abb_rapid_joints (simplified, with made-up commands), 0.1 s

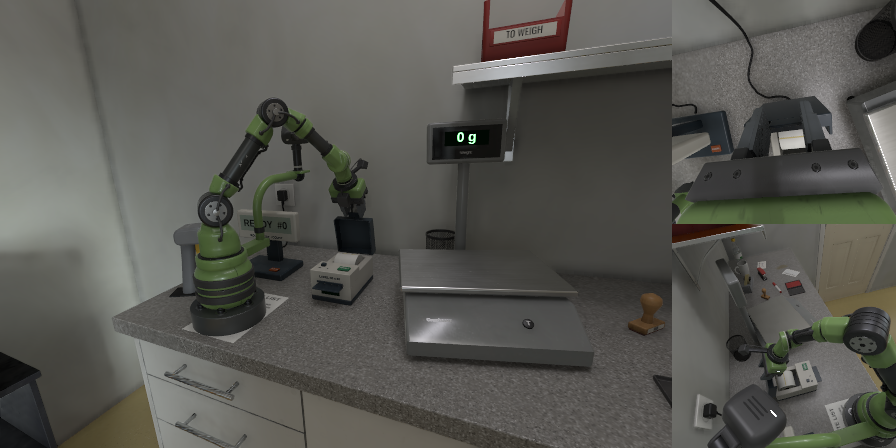R joints -48 31 102 37 34 92, 213 332 212, 0 53 -85, 100 0 0, 38. Camera 572 -556 419, -42 87 -25, 91 42 -5
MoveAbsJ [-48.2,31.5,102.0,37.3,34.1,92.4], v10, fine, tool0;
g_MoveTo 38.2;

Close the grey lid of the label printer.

MoveAbsJ [-40.2,26.6,116.0,53.8,33.2,68.1], v800, fine, tool0;
g_MoveTo 31.8;
